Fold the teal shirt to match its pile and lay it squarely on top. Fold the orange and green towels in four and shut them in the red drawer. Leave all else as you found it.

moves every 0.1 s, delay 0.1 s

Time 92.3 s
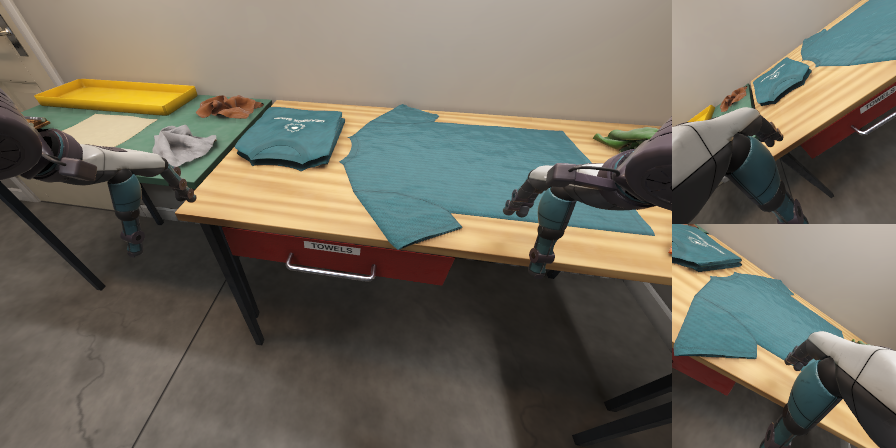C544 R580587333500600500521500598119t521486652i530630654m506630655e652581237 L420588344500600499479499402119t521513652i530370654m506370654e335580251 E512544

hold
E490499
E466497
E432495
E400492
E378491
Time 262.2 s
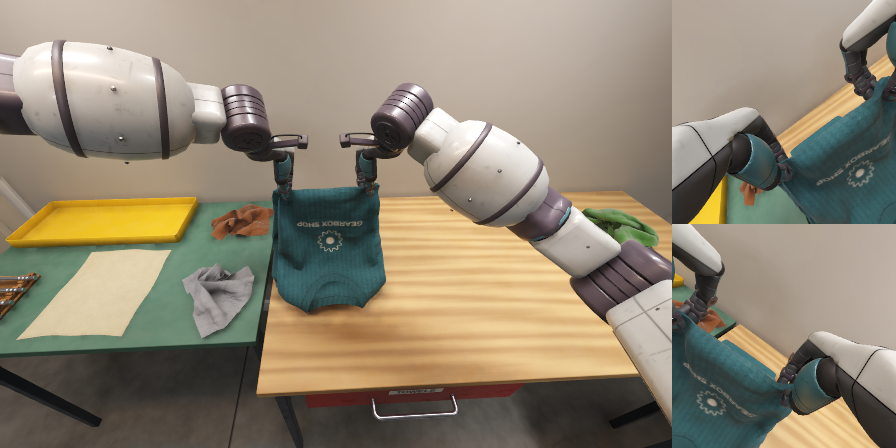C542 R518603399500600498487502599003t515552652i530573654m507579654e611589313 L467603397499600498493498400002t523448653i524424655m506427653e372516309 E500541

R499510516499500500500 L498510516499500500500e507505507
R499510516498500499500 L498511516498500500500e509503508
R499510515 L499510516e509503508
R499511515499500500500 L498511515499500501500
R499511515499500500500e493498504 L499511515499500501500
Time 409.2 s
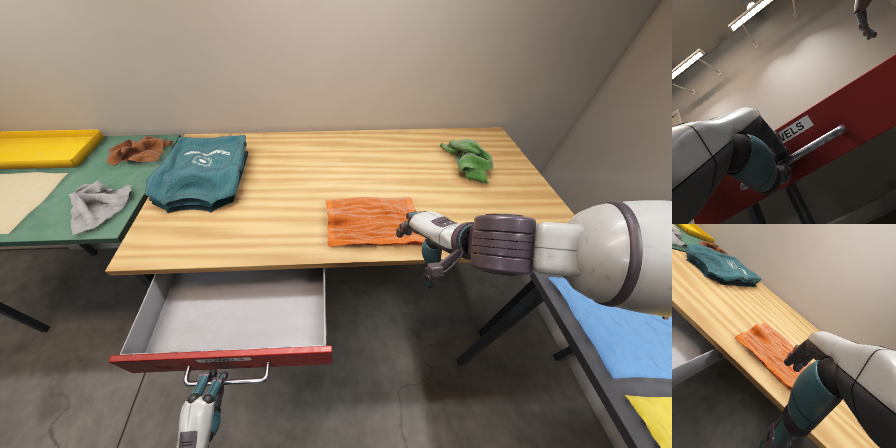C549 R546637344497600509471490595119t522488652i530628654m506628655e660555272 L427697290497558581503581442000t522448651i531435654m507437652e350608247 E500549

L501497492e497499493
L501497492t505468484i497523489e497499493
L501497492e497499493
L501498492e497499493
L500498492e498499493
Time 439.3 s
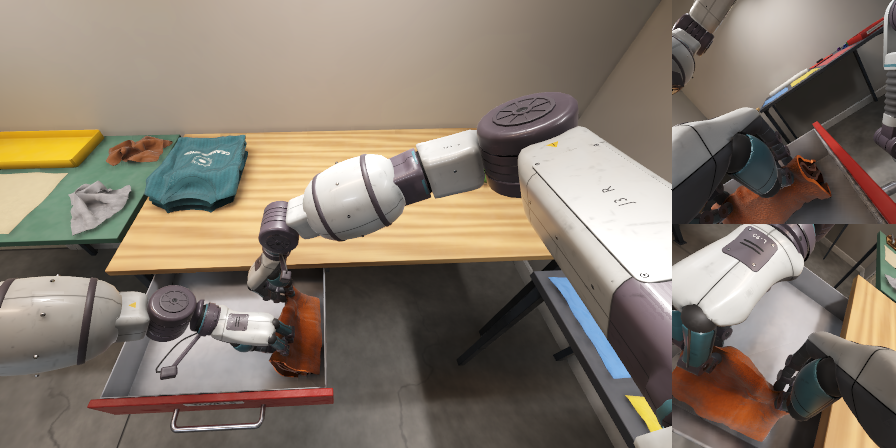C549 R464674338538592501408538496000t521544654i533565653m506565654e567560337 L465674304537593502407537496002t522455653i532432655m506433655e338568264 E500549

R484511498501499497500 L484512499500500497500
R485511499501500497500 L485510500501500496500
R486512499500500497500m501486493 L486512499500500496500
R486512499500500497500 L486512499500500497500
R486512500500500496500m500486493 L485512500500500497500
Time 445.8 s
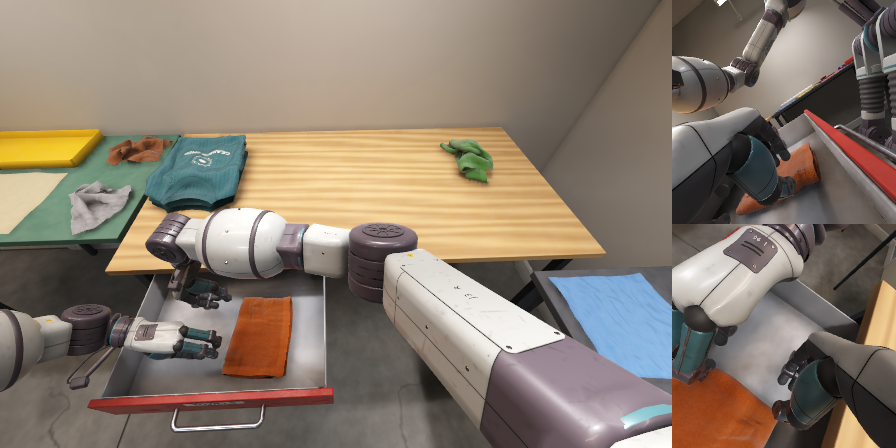C549 R417680337553585502415553496027t521535653i530581654m506581654e520602318 L419681303553585502415553496026t522465653i530419654m506418654e331566241 E500549

R497486500500500503500e505489508 L497486500499500504500
R499493501e503492505 L499493500
L500498500
hold
hold
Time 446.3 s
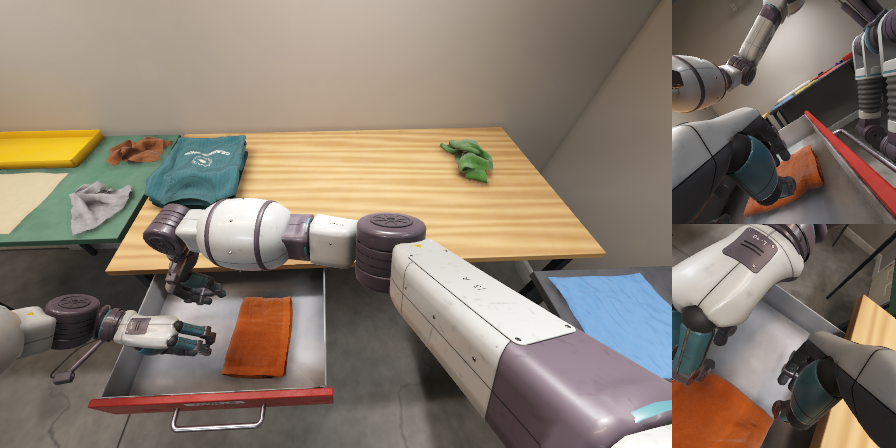C549 R416675338548588502412548496027t521535653i530581654m506581654e522599321 L417675303548588502412548496026t522465653i530419654m506418654e329560237 E500549

hold
hold
hold
Le500504495
hold
Le500505494
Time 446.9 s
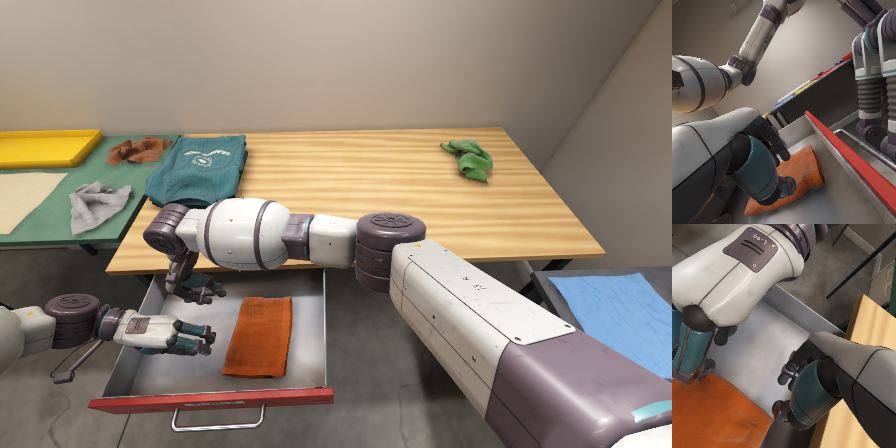C549 R416675338548588502412548496027t521535653i530581654m506581654e522599321 L417675303548588502412548496026t522465653i530419654m506418654e329561237 E500549

L500499501
Le500504495
hold
Le500504495
hold
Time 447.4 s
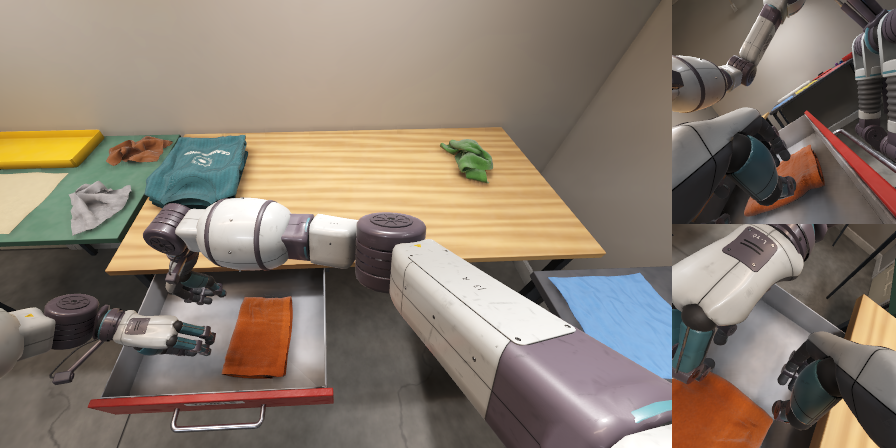C549 R416675338548588502412548496027t521535653i530581654m506581654e522599321 L417675303548588502412548496026t522465653i530419654m506418654e329563234 E500549

Le500505494
hold
Le501506494
hold
Le501506494
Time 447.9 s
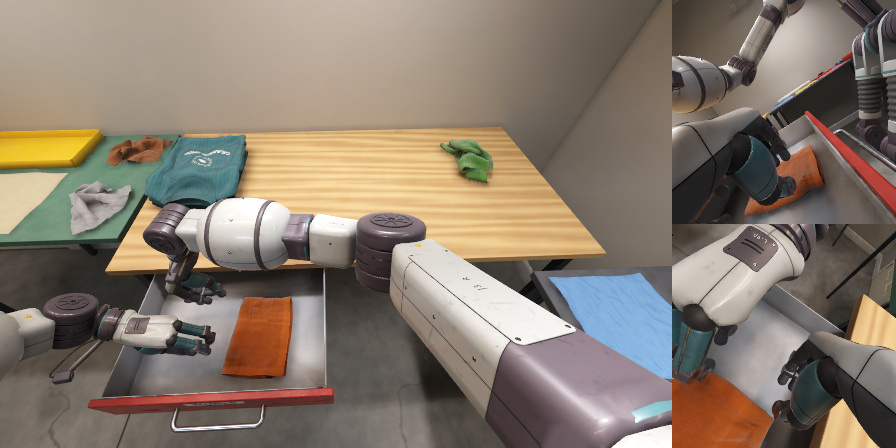C549 R416675338548588502412548496027t521535653i530581654m506581654e522599321 L417675303548588502412548496026t522465653i530419654m506418654e329566232 E500549

hold
L500500500e501507494
R500499500 Le501507493
Le501508493
Le501507494
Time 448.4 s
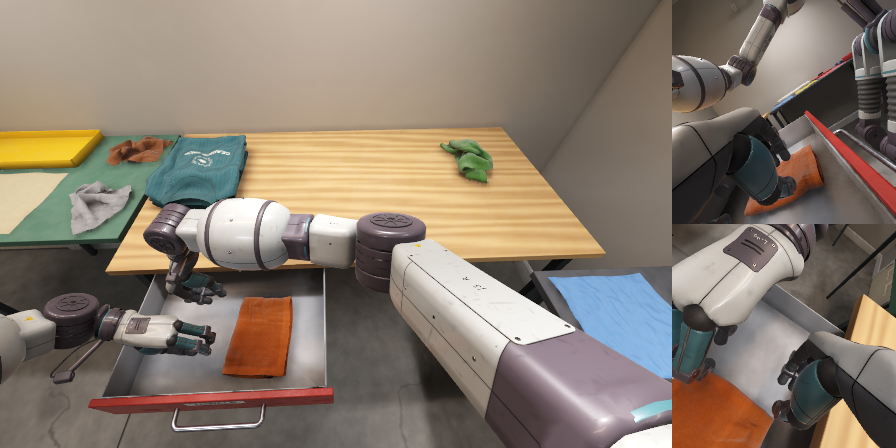C549 R416675338548588502412548496027t521535653i530581654m506581654e522599321 L417675303548588502412548496026t522465653i530419654m506418654e330569229 E500549

Le502509493
hold
Le502508493
Rt500498500i500502500m500502500 L500500501t500502500i500498500m500498500e502510491
R503492501500500502500t500495500i500505500m500505500 L501494501500499500500e500501494
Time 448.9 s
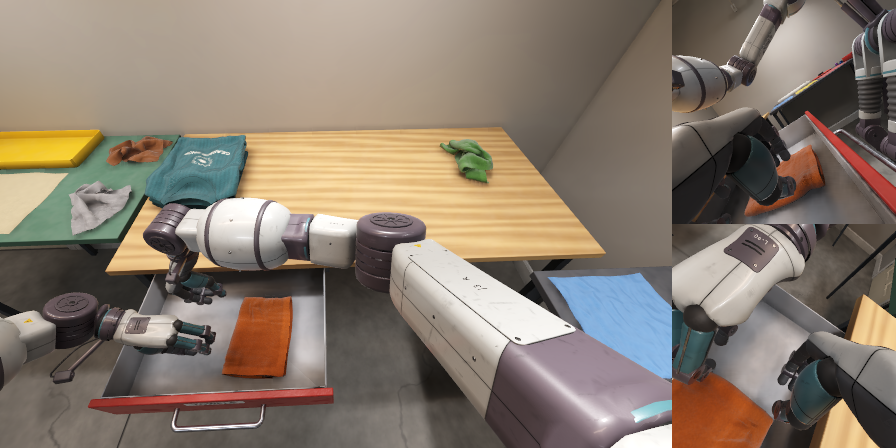C549 R416675338548588502412548496027t521535653i530581654m506581654e522599321 L417675303548588502412548496026t522465653i530419654m506418654e330572225 E500549

R507480502500500504500t500492500i500508500m500508500 L501485501500496501500e496484497
R515464504500501506500t500490500i500510500m500510500 L502474503500493502500e492466499
R522455503499501509500 L505467504500490502500
R527453505499500510500 L506464506500489502500
R529457507499500510500 L507467507500488502500
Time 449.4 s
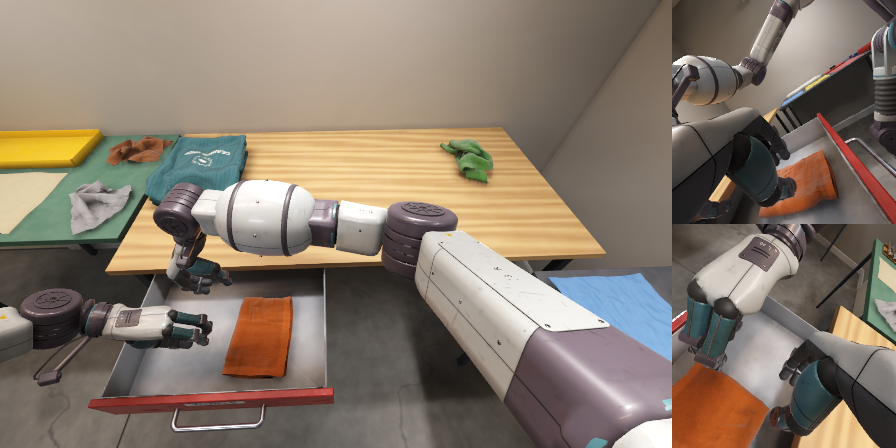C549 R423659339538592502408538496048t521524653i530593655m506593654e535596325 L418663305545589507412545485030t521467653i530417654m506417654e328561224 E500549

R532467508500503508500 L507473508500488502500
R534476509500506507500e548497502 L508479509499487502500
R538482511500508506500 L509482510498487502500
R541485514501510506500 L511483512498487503500
R545487516501510506500 L514484514498487503500
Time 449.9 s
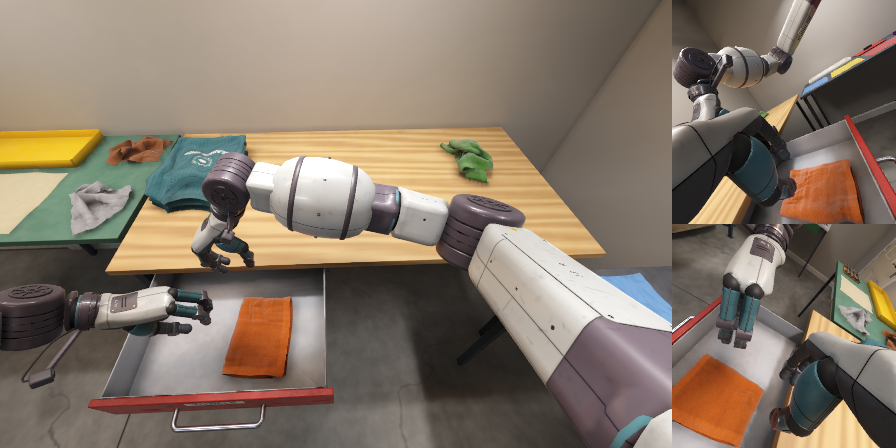C549 R440644344524597500403524505050t521523653i530593655m506593654e561595327 L422650310538591515416540464030t521467653i530417654m506416654e327538229 E500549

R548487518501510505500 L516485515498487503500
R545489517500510505500 L516488514499488503500
R540492515500508504500 L514491512499490502500
R536495513500507503500e538497489 L513493512499491502500
R534494512501507503500 L513492512499491502500
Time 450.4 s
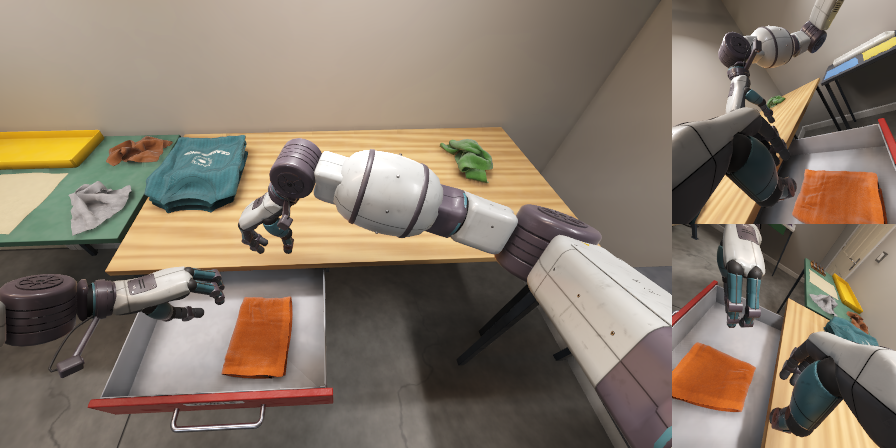C549 R463638352514599499404514522050t521523653i530593655m506593654e587596321 L429644317529594518424534445030t521467653i530417654m506416654e327535231 E500549

R533495511501506503500 L513493511499492502500
R533495510501506504500 L513493510499492501500e502497516
R536495510501507504500e535498483 L514494511499492502500
R544496510500508504500e541496477 L517493513499490503500
R550492510501509505500e545492471 L520491515499488503500e510486539
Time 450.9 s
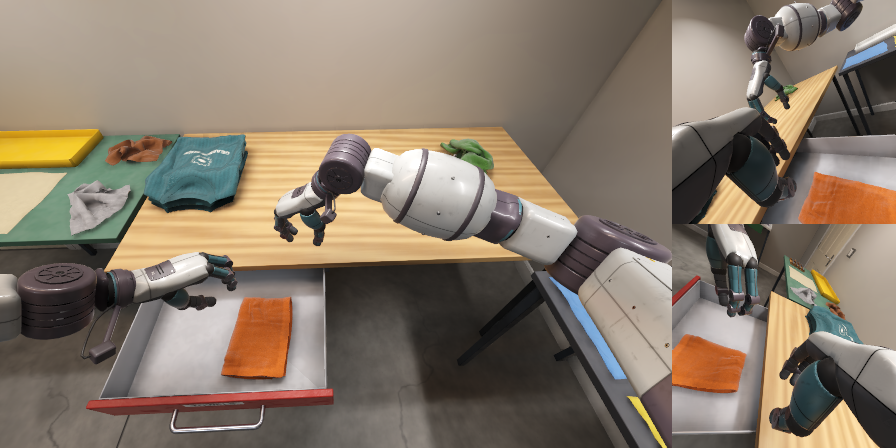C549 R481635358507600499406507535050t521523653i530593655m506593654e606595313 L435639323522595520432530433030t521467653i530417654m506416654e329531240 E500549

R553498506501510506500e548497466 L521494513498486503500e513485544
R554497504502511506500 L520492514498487503500e514487542
R553496501503513504500 L518492512499490502500e514489537
R551496498503514503500 L516492511499491501500e514491533
R549494498504515503500 L515492511500492500500e514491531
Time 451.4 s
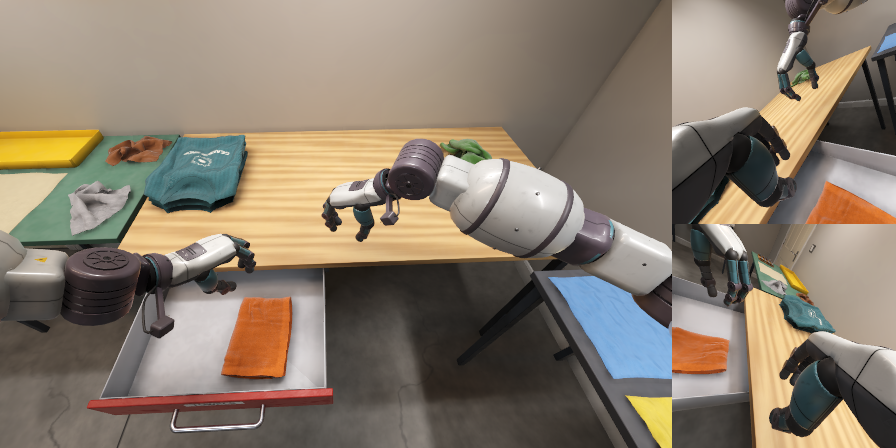C549 R508633361498600503416497554050t521523653i530593655m506593654e630592295 L445636331514597520447524419030t521467653i530417654m506416654e335524261 E500549

R550497497504515503500 L516495511499492500500e515494532
R551497496504515503500 L517494511499492501500e517495532
R552496497504515503500 L517492512500492501500e518493531
R551498496504515503500 L516493511500492500500e520492531
R551498494505515503500 L516495510499492500500e521493531
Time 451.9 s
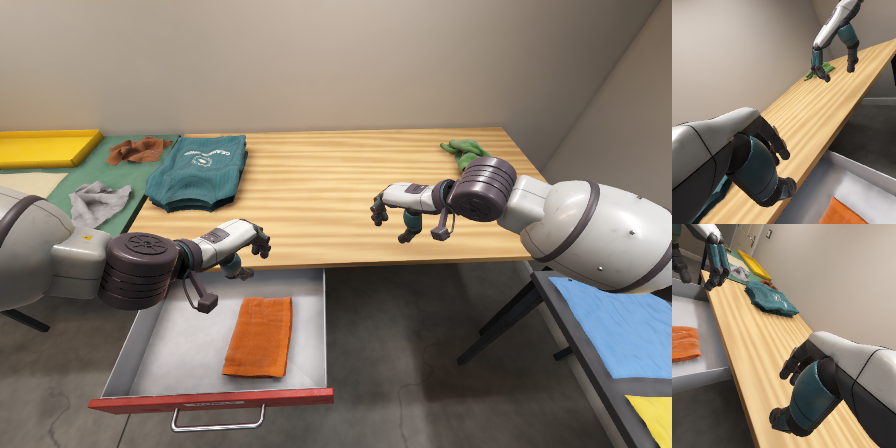C549 R536631360494599511434487574050t521523653i530593655m506593654e650585273 L454632337510597521460523411030t521467653i530417654m506416654e344520278 E500549

R551497493505515503500 L516495510499492501500
R551496493504515504500 L516494510500492501500
R551499492504515504500 L516496509500492501500
R552499491504515503500 L516496510499492501500
R552499489504515503500 L516496509499492501500
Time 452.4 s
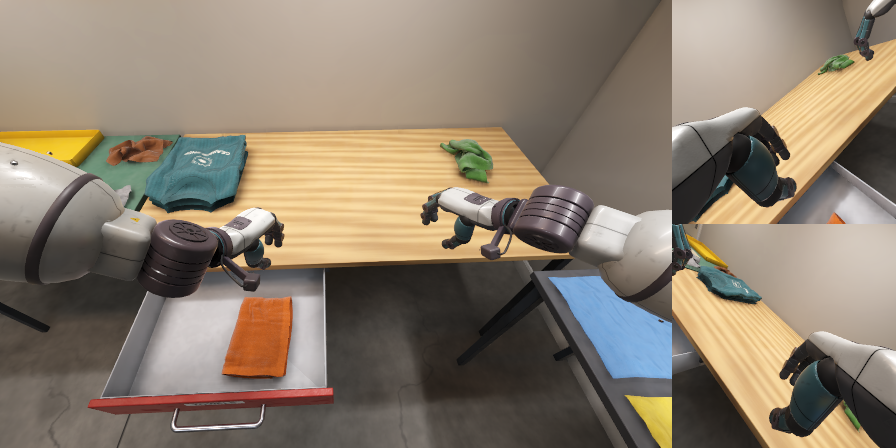C549 R563629356492597521459477588050t521523653i530593655m506593654e665572249 L462629343506598520474521406030t521467653i530417654m506416654e355517294 E500549

R549500488504514503500 L515496508500493500500
R539501489504511502500 L512498506500495500500
R526500492503507501500 L508499504500496500500
R512500497501504500500
R503500500
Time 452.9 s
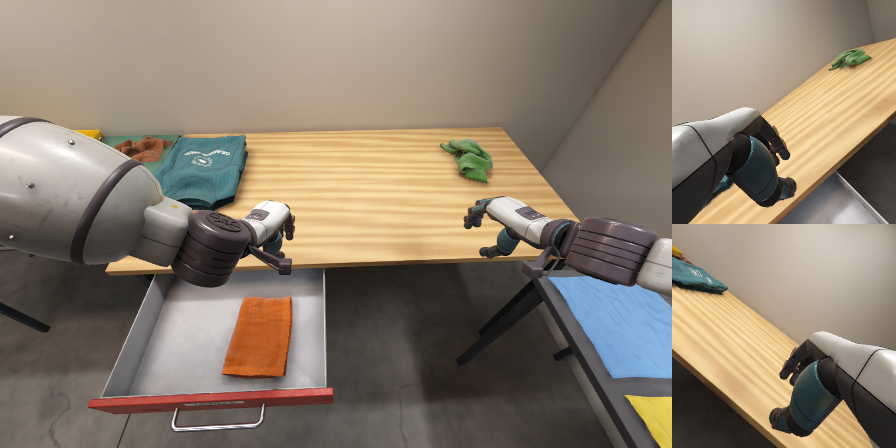C549 R584629351492595529478470593050t521523653i530593655m506593654e671553232 L468628346504598520484520403030t521467653i530417654m506416654e365516305 E500549

hold
L500500501
hold
B500496500
B500491500
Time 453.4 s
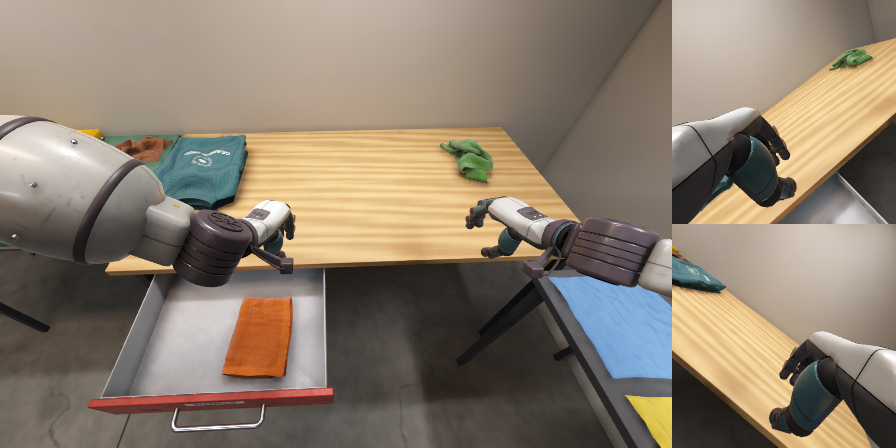C549 R584629351493595529478470593050t521523653i530593655m506593654e671553232 L468628346504598520484520403030t521467653i530417654m506416654e366516305 E500549

B500485499
B500480499
B500475498
B500471498
B500468498
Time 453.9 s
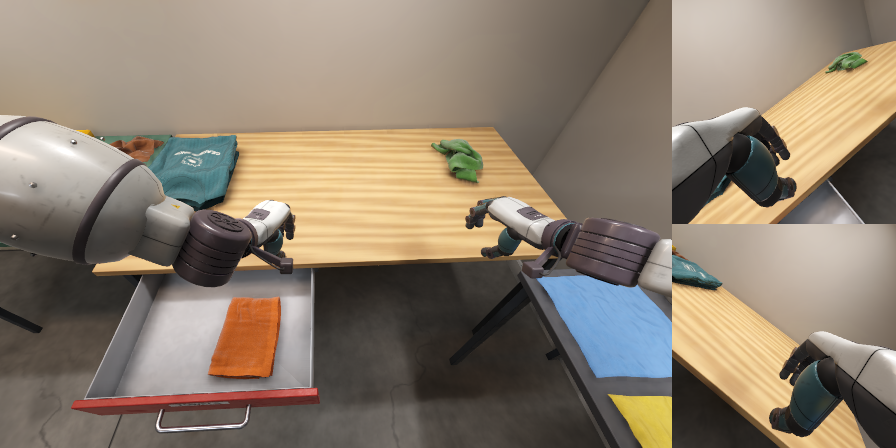C549 R584629351493595529478470593050t521523653i530593655m506593654e670553232 L468628346504598520484520403030t521467653i530417654m506416654e364516305 E500549

B500465499
B500464499
B500463498
B500464498
B500465498
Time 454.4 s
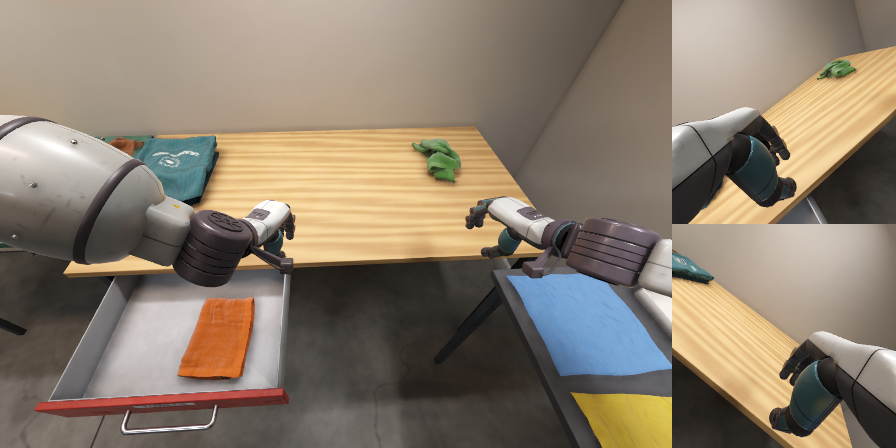C549 R584629351493595529478470593050t521523653i530593655m506593654e669553232 L468628346504598520484520403030t521467653i530417654m506416654e364516305 E500549

B500467498
B500470498
B500474499
B500479499
B500484499
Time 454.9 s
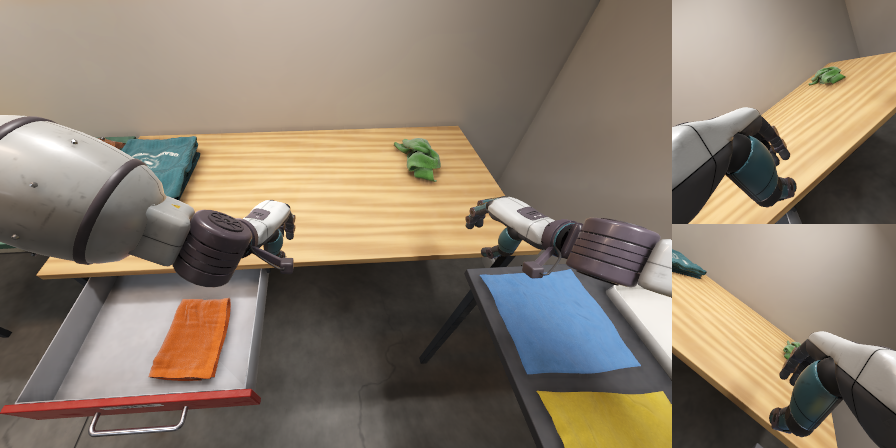C549 R584629351493595529478470593050t521523653i530593655m506593654e669553231 L468628346504598520484520403030t521467653i530417654m506416654e364516305 E500549

B500489499
B500494500
B504497500
B515494500
B528488500
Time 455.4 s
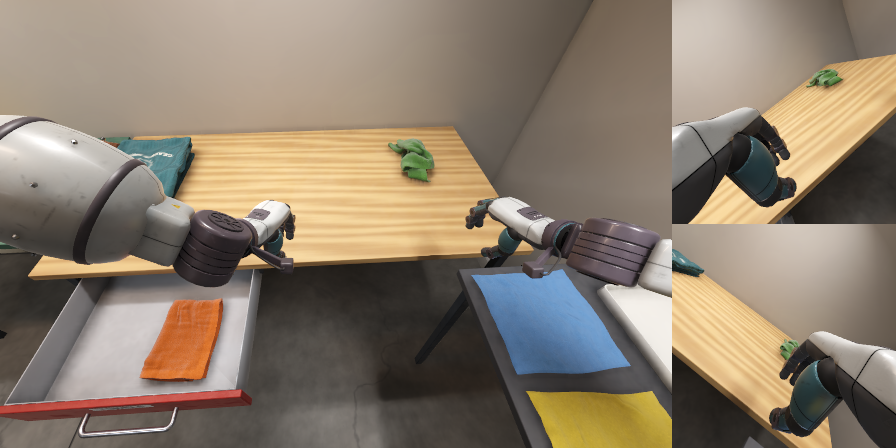C549 R584629352493595529478470593050t521523653i530593655m506593654e671553232 L468628347504598520484521404030t521467653i530417654m506416654e366516306 E500549

B541482501
B550477501
L503502505499500501500 B555475501
B555475500
B551477500
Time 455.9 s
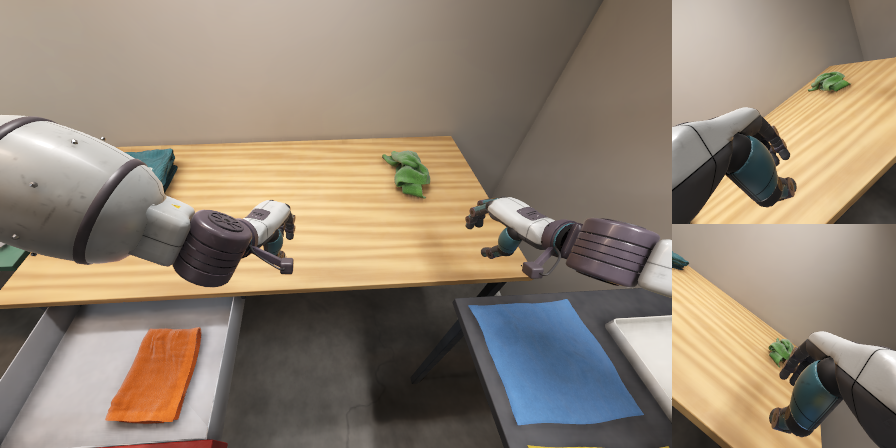C549 R584629351493595529478470593050t521523653i530593655m506593654e669553228 L468628346503598520484520403030t521467653i530417654m506416654e364516301 E500549

B544480501
B535485501
B523490500
L499499497
hold
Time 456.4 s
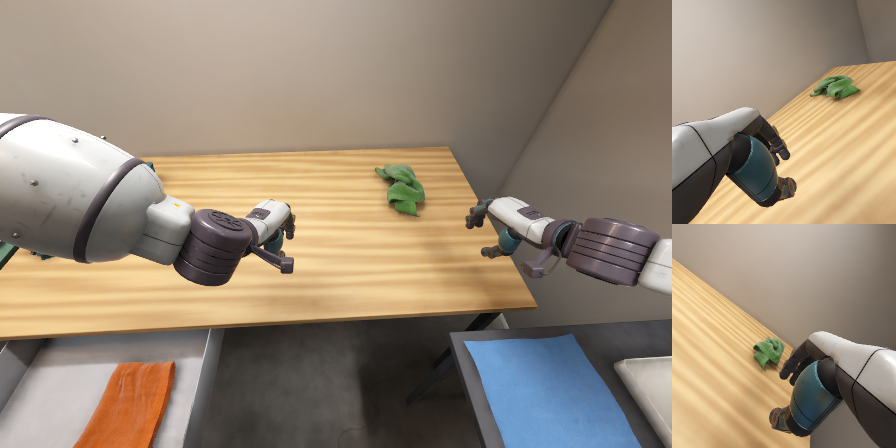C549 R584630351493596528478471593050t521523653i530593655m506593654e670553229 L468628346503598519484520403030t521467653i530417654m506416654e365515303 E500549

hold
hold
hold
hold
hold
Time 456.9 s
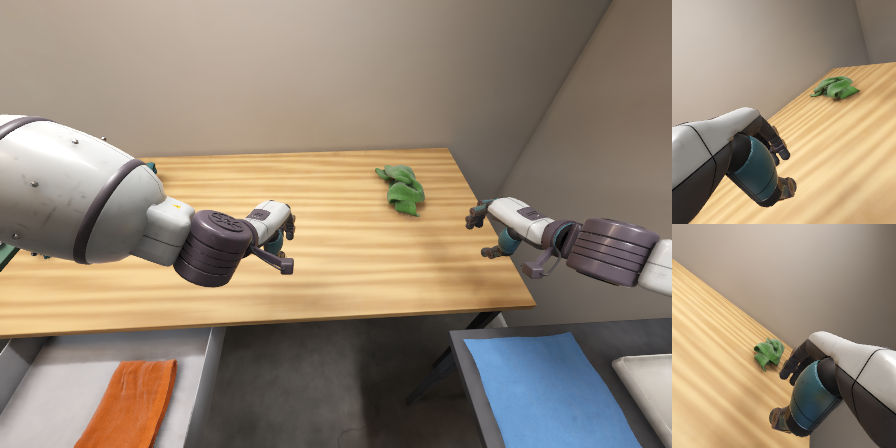C549 R584629351493595529478470593050t521523653i530593655m506593654e671553232 L468628346503598520484520403030t521467653i530417654m506416654e366516306 E500549

hold
hold
hold
R496502510499503500500t500502500i500499500m500499500
R491505522498505500500t500505500i500495500m500496500
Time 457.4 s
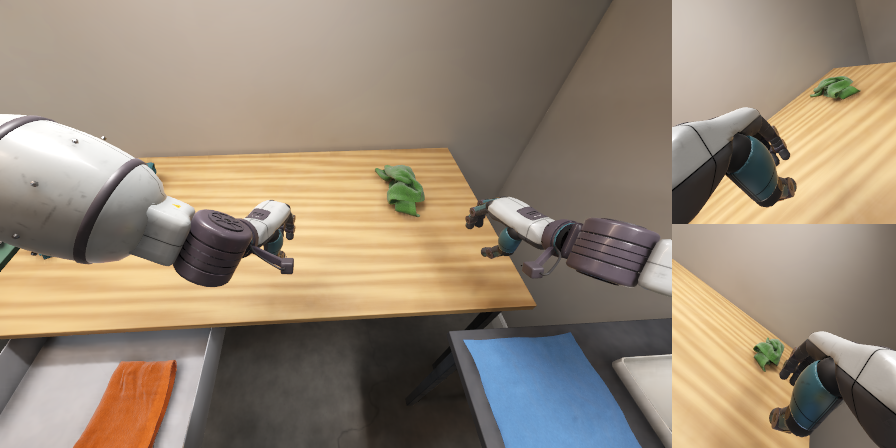C549 R584629352493595529479470593050t521523653i530593655m506593654e671553232 L468628346503598520484520403030t521467653i530417654m506416654e366516306 E500549

R484508534497508500500
R480510542496511499500t500504500i500495500m500496500
R478513544496512499500t500499500i500499500m500501500
R478514544496512499500t500507499i500495499m500498500e467554550
R478516543496513499500t500499500i500499500m500499500e464547550
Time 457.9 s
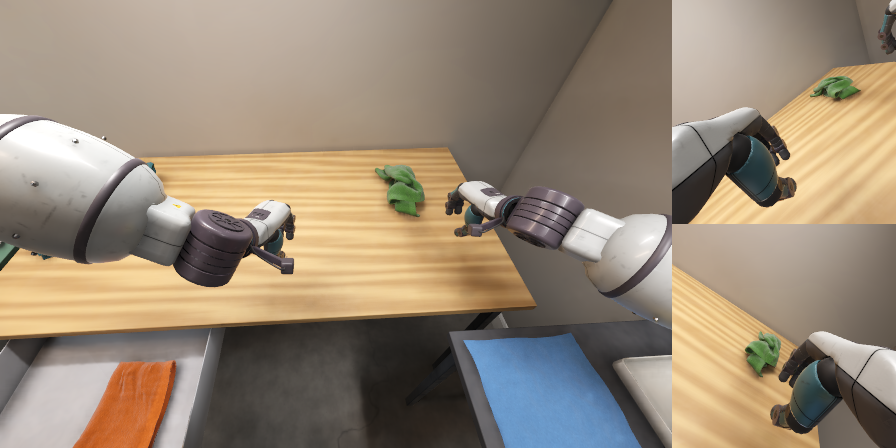C549 R575634371498597523495477597041t521528653i530588654m506590654e662579249 L468628346503598520484520403030t521467653i530417654m506416654e366516305 E500549

R478517543496513499500t500500501m500499500
R479520541496512499500t501508499i500494499m500497499
R480522540496512500500t500500501i500500501m500499500
R480525539496512500500t500504499i500498500m500499500
R481526537497512500500t499496501i500503501m500500501e458523536
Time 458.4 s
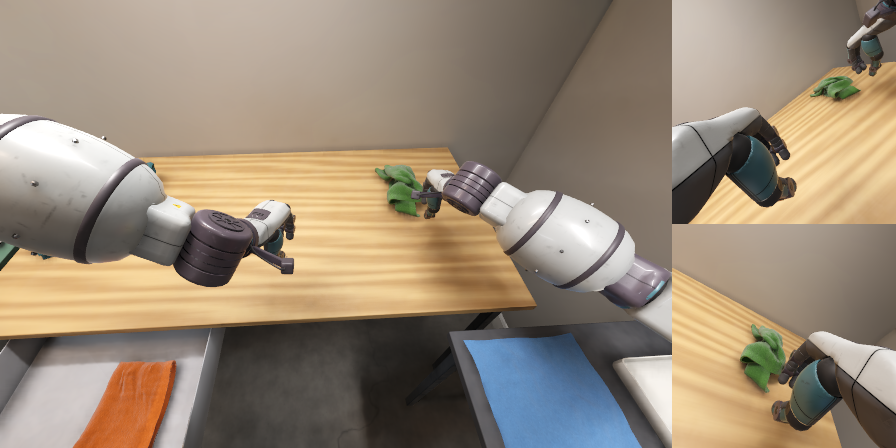C549 R564645392502599514517486598032t522533653i530584654m506587654e642601273 L468628346503598520484520403030t521467653i530417654m506416654e366516305 E500549

R484523530497510500500i500502500
R489518521498507500500
R495510511500504500500t500499500
hold
hold
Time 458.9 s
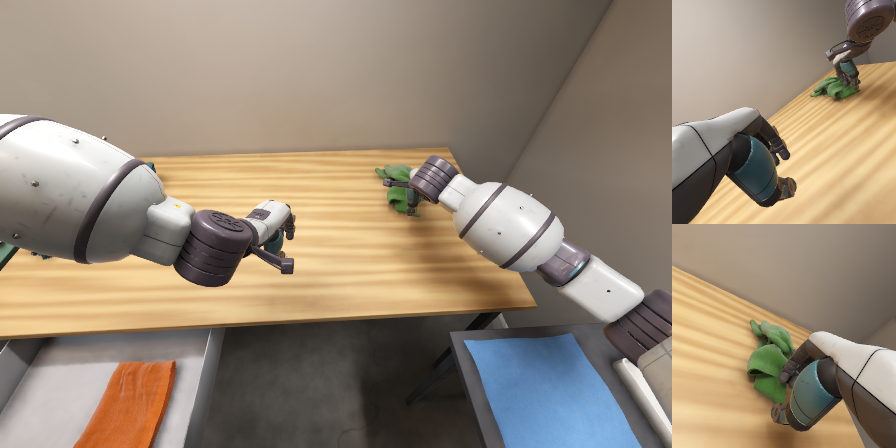C549 R558654404503600509530490595036t521530654i530586655m506587655e626609286 L468628346503598520484520403030t521467653i530417654m506416654e366516305 E500549

hold
hold
hold
R499503501499499500500
R499505500499498500500
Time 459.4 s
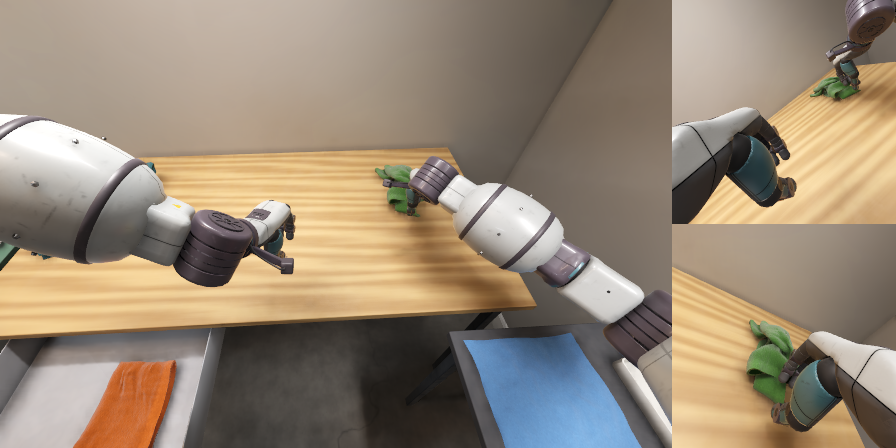C549 R558654404503599510530490595036t521530653i530586655m506587655e626609286 L468628346503598520484520403030t521467653i530417654m506416654e366516305 E500549

R499508500498497500500
R499511500498497501500
R499512501498497501500
R499513500498498500500
R500512501499499500500
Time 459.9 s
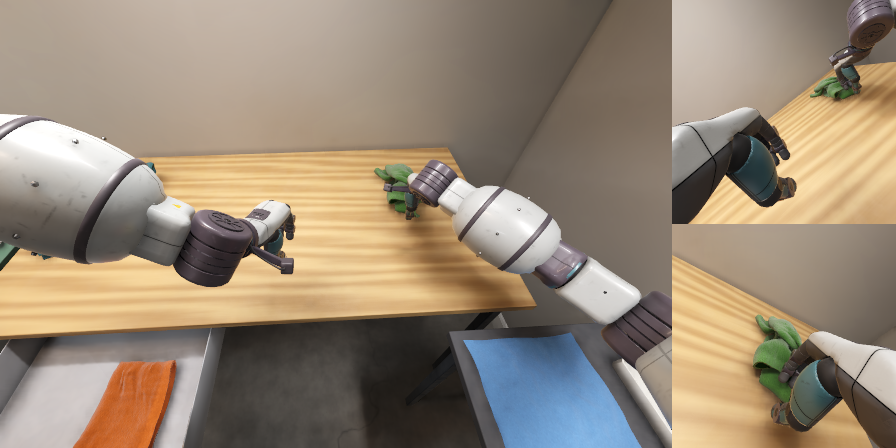C549 R557659404502600506525494597036t521530653i530586655m506587655e625610286 L468628346503598520484520403030t521467653i530417654m506416654e366516305 E500549

R500512501
R500510501
R500507501
R500504501
hold
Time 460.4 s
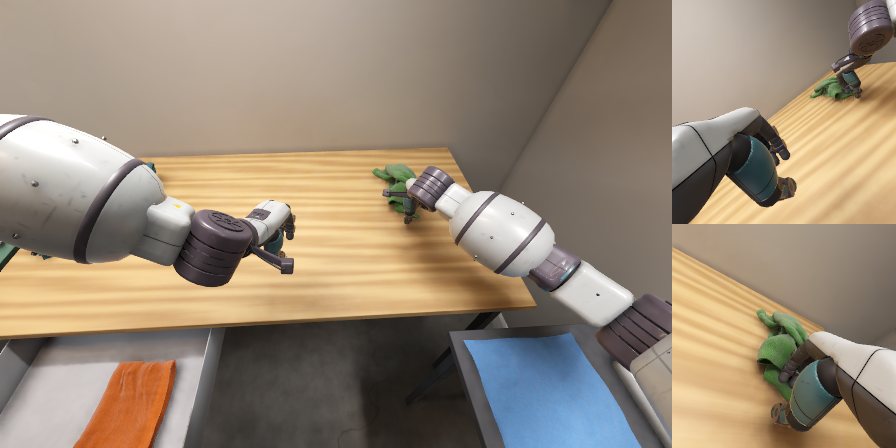C549 R557664405502600506524494597036t521530653i530586655m506587655e624611286 L468628346503598520484520403030t521467653i530417654m506416654e366516305 E500549

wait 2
Rm500499500
R501502501
hold
R500503500
hold
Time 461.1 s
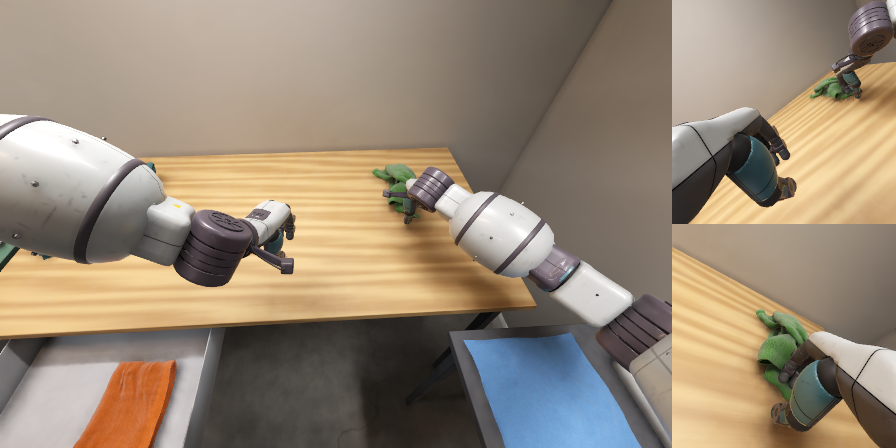C549 R557665405502600506524494597035t521530653i530586654m506586655e624612286 L468628346503598520484520403030t521467653i530417654m506416654e366516306 E500549

Ri500501500
hold
R500503500m500501500
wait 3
Rt500504500i500498500m500497500
Rt500505500i500496500m500495500
Rt500505500m500495500
Rt500505500i500496500m500495500
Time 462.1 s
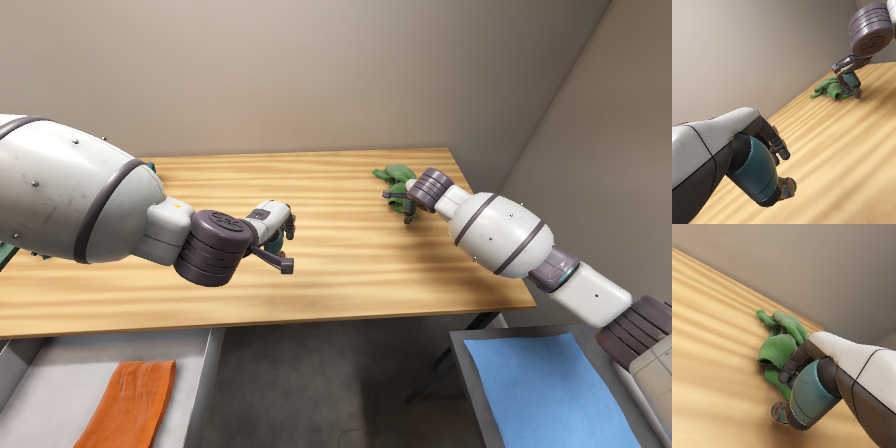C549 R557665405502600506524493597031t521533653i530585654m506584655e624612286 L468628346503598520484520403030t521467653i530417654m506416654e366516306 E500549

R500502500t500504500i500496500m500495500
Rt500504500i500496500m500495500
Rt500504500i500496500m500495500
Rt500504500i500496500m500494500
Rt500505500i500496500m500494500
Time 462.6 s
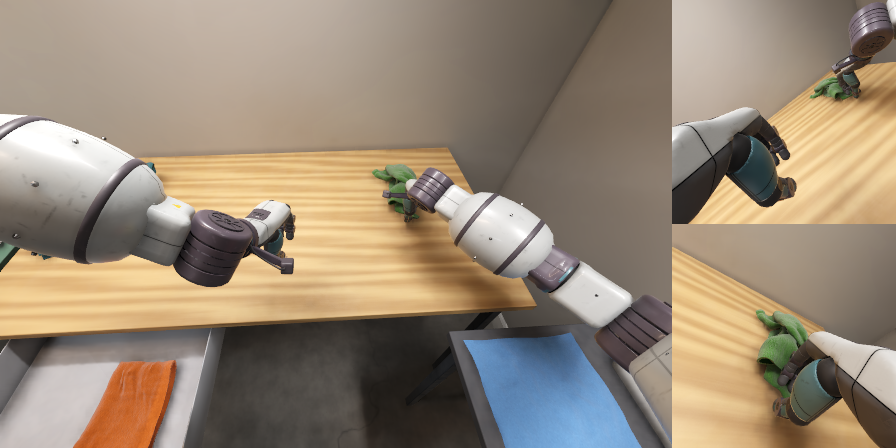C549 R557665405502600506524494597019t522539653i530579654m506578655e624612286 L468628346503598520484520403030t521467653i530417654m506416654e366516305 E500549

Rt500505500i500495500m500494499
Rt500505500i500495500m500493499
Rt500505500i500495500m500494499
Rt500505500i500495500m500494500
Rt500505500i500495500m500495500
